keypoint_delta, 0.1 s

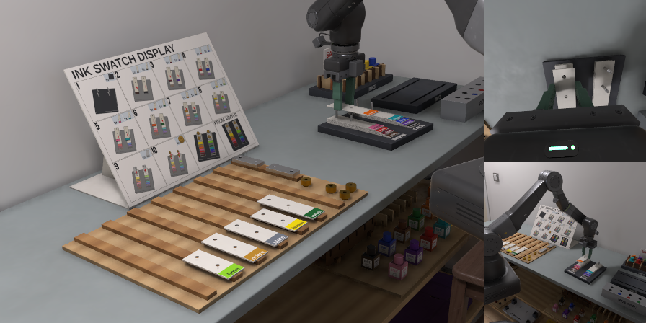R 236 493 1594, 0 100 0, 70 0 72, 39. Base. Camera 566, -2 37 93, 100 4 0

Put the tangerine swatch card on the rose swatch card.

R500506500506501507493501493 B500500500
